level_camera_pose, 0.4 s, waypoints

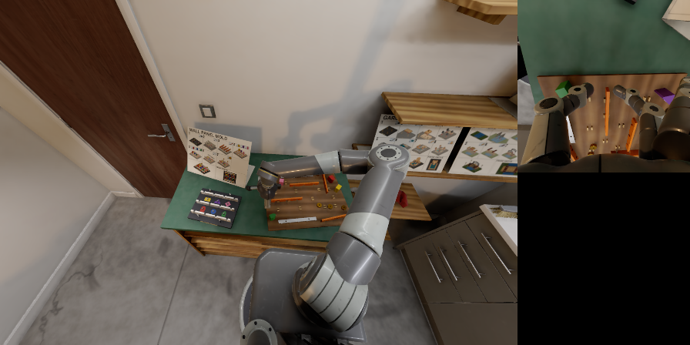R 41 840 465, -1 99 10, -4 -10 99, 34, tips 0 -30 176, 30 125 157, 0 27 178, -30 125 157. Base. Camera 1791, 0 79 61, 100 0 0
R510710366499599510496490599034t500500500i500500500m500500500r500500500 B500500500

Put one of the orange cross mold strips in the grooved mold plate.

R536714373499600510492490599034i500499500r500499500
